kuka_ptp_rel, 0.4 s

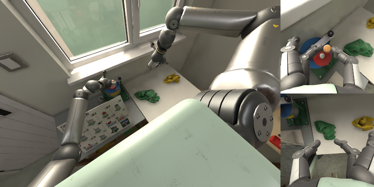R joints 128 72 -126 117 -75 0 -137, 499 -405 392, 26 0 -97, -1 -100 0, 37, tips 0 -28 145, 23 102 129, 0 26 146, -23 102 129. L joints 31 1 -31 79 -41 -45 120, 660 -123 256, 50 -58 -64, -76 -65 1, 16, tips 0 18 144, 23 -78 145, 0 -16 147, -23 -83 143. Torso joints 850. Base. Camera 113 -41 843, 46 -30 -84, -54 -84 0

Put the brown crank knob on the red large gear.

L: PTP_REL {A1 -0.42, A2 0.12, A3 -0.09, A4 0.55, A5 0.10, A6 -0.16, A7 0.02}
L: GRIP(1.7)
